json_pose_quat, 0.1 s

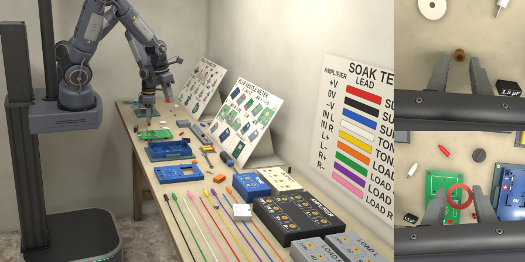R 438 -231 193, 27 3 -96, 10 -100 0, 35. L 404 -20 39, 0 0 -100, -36 -93 0, 27. Base. Camera -75 -1843 646, 35 87 -34, 93 -36 3
{"right": {"position": [0.438, -0.231, 0.193], "rotation": [0.008, -0.989, -0.049, -0.138], "gripper": 0.035}, "left": {"position": [0.404, -0.020, 0.039], "rotation": [0.001, -0.983, 0.184, 0.002], "gripper": 0.027}, "base": [0.000, 0.000, 0.000]}

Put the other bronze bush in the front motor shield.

{"right": {"gripper": 0.001}, "left": {"position": [0.404, -0.021, 0.024], "rotation": [0.000, -0.983, 0.185, 0.001]}}
